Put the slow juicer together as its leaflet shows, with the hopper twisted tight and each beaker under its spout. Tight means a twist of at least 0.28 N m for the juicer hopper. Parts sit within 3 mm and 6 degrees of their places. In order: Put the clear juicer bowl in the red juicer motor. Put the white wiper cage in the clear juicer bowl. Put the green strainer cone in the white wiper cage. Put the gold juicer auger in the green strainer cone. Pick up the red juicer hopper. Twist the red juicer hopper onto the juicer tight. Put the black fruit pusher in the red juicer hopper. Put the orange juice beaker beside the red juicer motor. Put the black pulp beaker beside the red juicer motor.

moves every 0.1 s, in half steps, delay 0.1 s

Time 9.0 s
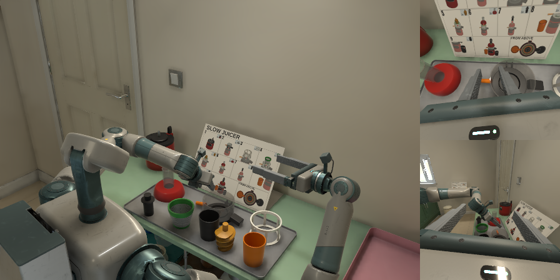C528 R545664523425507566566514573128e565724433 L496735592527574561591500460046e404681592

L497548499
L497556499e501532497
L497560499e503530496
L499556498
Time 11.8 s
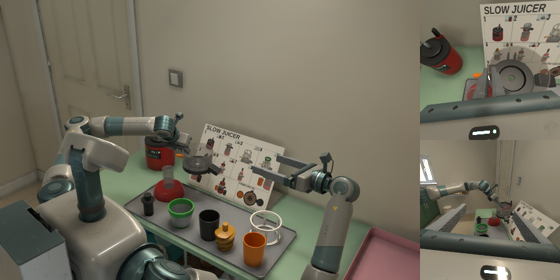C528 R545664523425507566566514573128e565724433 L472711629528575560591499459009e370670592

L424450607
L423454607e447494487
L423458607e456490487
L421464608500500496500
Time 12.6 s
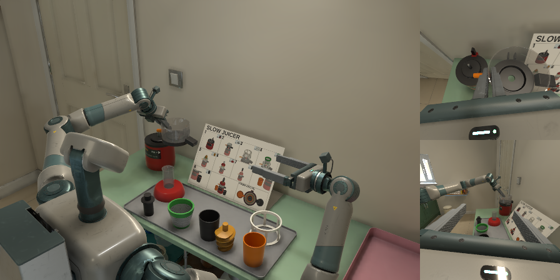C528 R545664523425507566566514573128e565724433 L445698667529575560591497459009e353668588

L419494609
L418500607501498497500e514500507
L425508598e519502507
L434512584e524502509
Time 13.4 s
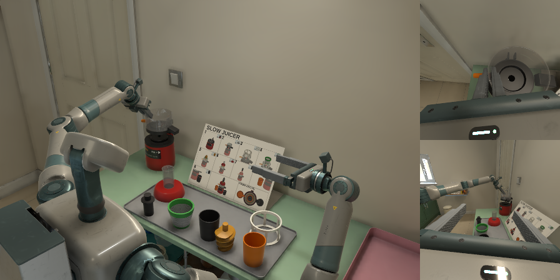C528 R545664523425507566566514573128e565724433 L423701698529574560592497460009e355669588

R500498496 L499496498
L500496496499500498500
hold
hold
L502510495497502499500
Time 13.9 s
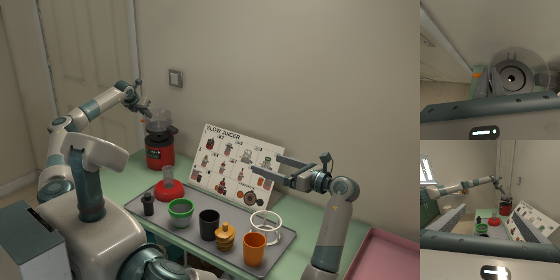C528 R545664523425507566566514573128e565724433 L422701699529574560592497460009e356669589

L502528495
L502544495497502499500
L502550495
L500544496
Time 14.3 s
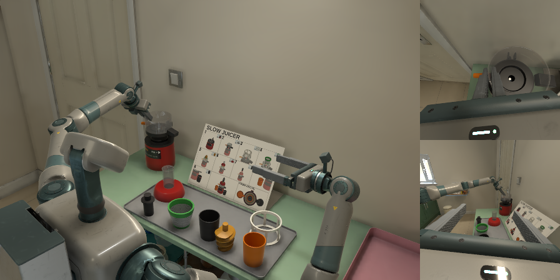C528 R545664523425507566566514573128e565724433 L422706699529575559591496459009e356671589

L503538492
L504526494
L504520494
L504510494
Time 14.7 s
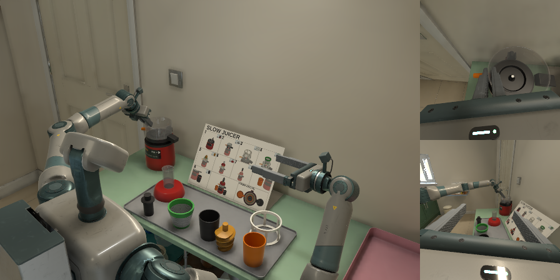C528 R545664523425507566566514573128e565724433 L422714699529575559592496460009e355674589

hold
hold
L504498494498502501521
hold
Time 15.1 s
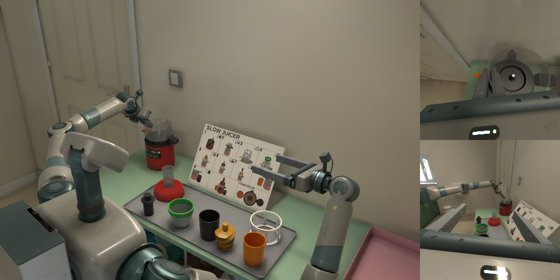C528 R545664523425507566566514573128e565724433 L422715699529575560592496460009e355675588

hold
hold
L498494496
L498474496
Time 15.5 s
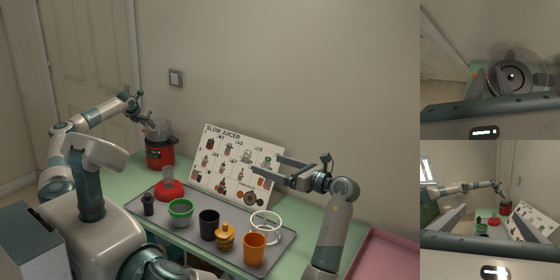C528 R545664523425507566566514573128e565724433 L423715699529575559591496459030e355675589

L498450496
L501428497
L505416491500502500500
L528424465502508499500
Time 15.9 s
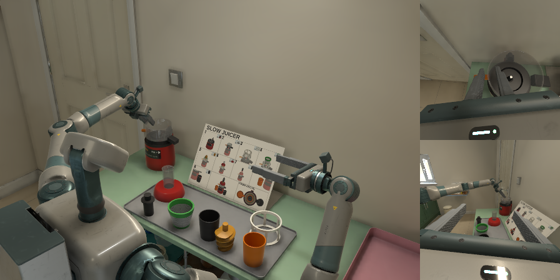C528 R545664523425507566566514573128e565724433 L422709699529575559591496459030e356672589

L554436437504514498500
L575460411504518500500
L587478399504518500500e481494493
L591496393502518499500
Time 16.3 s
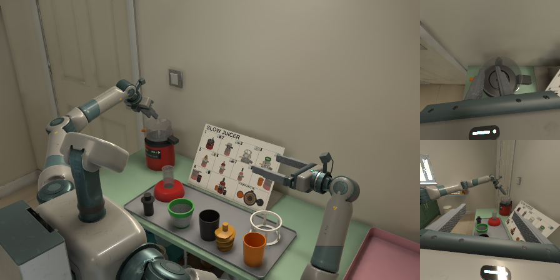C528 R545664523425507566566514573128e565724433 L430698690534574558588496453030e354669588

L594504391502518499500
L594510391502516499500
L595512393502516499500
L595514393502516499500
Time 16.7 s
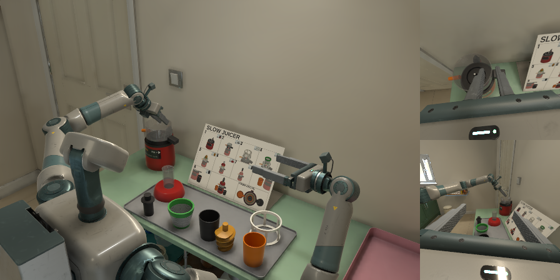C528 R545664523425507566566514573128e565724433 L446698673539573556583498445030e352669587

L594516394499514498512e526498508
L594518394499514498500
L594518394502514499516
L594520394502514499500
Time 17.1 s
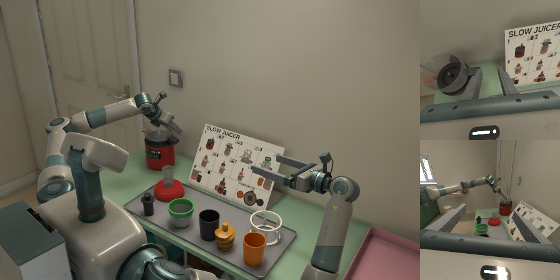C528 R545664523425507566566514573128e565724433 L462701655544572553579497438042e355670588

L593522396502514499512
L593524396502512499500
L593524396502512499513e564502514
L594526396501512497500
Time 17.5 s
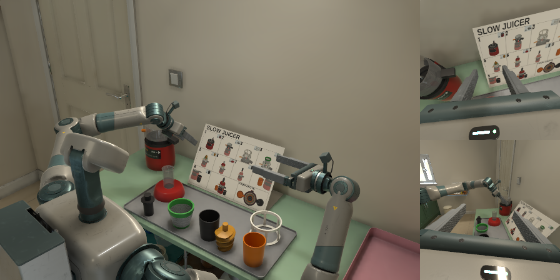C528 R545664523425507566566514573128e565724433 L478705637548571551574498432067e363671590

L593526396501514497513
L592528395500514500500
L593528396502514499513
L593528396502514499500e591510506
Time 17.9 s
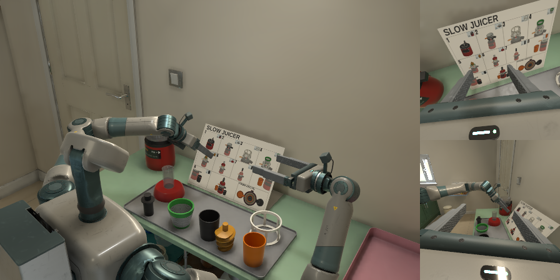C528 R545664523425507566566514573128e565724433 L494710620552571548568498427093e375672592

L593530396501514497512e596508501
L591530397501514497500
L591532397502514499510
L589534398502514499500
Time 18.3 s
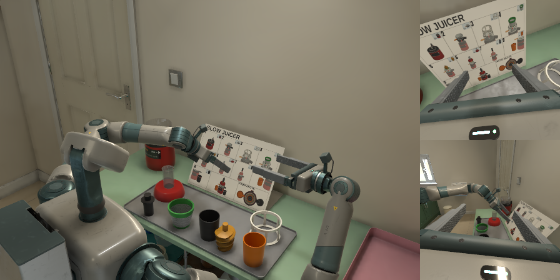C528 R545664523425507566566514573128e565724433 L510716602556570544562498422118e390674593

L589534398501514497500e602522487
L589534398501516497500
L589536398503516496500
L588536396503518496500
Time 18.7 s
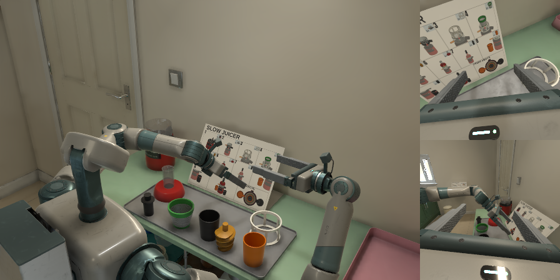C528 R545664523425507566566514573128e565724433 L526722585560569540556499417128e407677591

L588538396503518496500e595528471
L586538397503520496500
L585538400503520496500
L577536406501520497500
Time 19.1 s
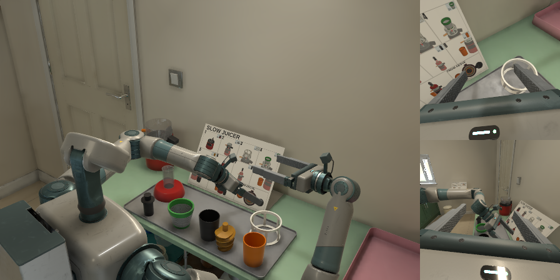C528 R545664523425507566566514573128e565724433 L542729567565568534547500411128e424682586

L567534417501518497500e566526467
L550524437501514497500e553520471
L534516455501510497500
L518508474
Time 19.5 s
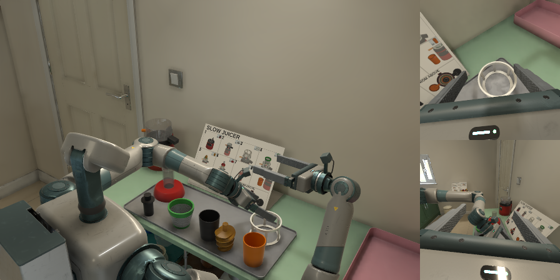C528 R546664523425507566566514573128e565724433 L554735553569567528537500407128e436687580

hold
hold
hold
hold
L495510503502500499500
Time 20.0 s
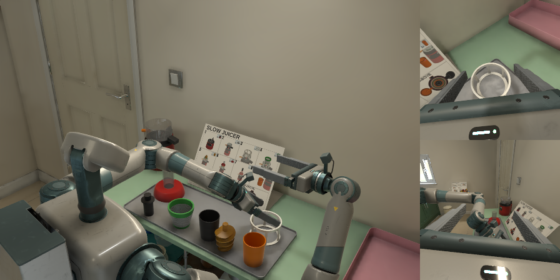C528 R545664523425507566566514573128e565724433 L557736550570566526535500406128e439688579

L493524503
L491532504
L492530502
L494528501
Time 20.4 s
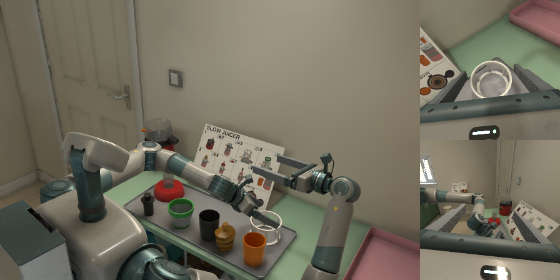C528 R545664523425507566566514573128e565724433 L557740550570566526535500406128e438691579

L496524500
hold
hold
hold
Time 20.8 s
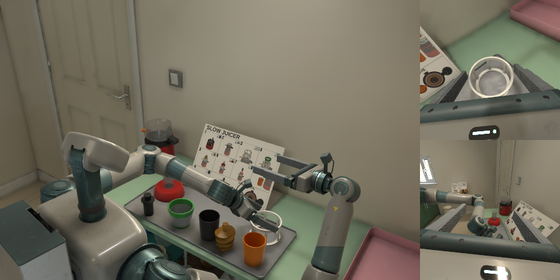C528 R545664523425507566566514573128e565724433 L556744550570566527535501406128e437694578

L497498499499500498482
hold
hold
hold
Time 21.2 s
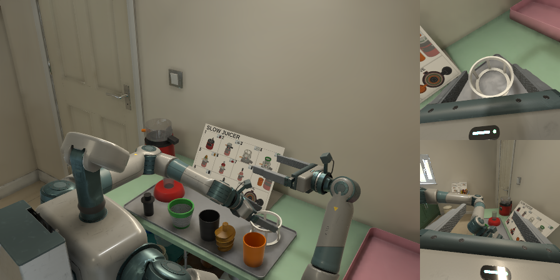C528 R545664523425507566566514573128e565724433 L556744550571565526535500406122e437694579

L498496501
L496476502500498500500e506482499
L491450509500494500500e505468502
L472424529500486500500e490452511
L448412553500478500500e469444523
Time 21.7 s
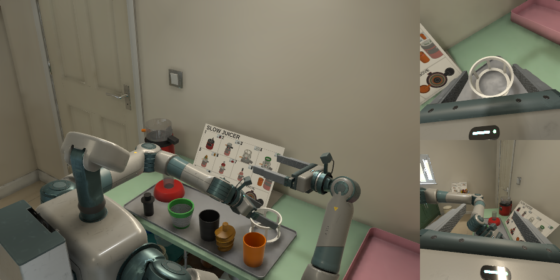C528 R546664523425507566566514573128e565724433 L555740551570566528537500407122e437692579

L430410573500476500500
L420414584500476500500
L417420590500478500500
L415424591500480500500e422456532
